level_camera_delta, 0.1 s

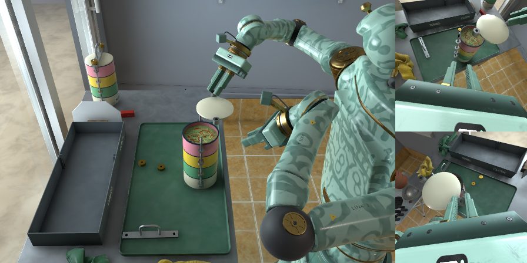R 54 614 940, -54 71 -46, -66 -1 75, 18. L 138 619 717, -58 71 39, 56 0 83, 24. Base. Camera 906, 0 64 77, 100 0 0

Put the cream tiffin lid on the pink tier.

R480509486500500500482 L500500500 B500500500
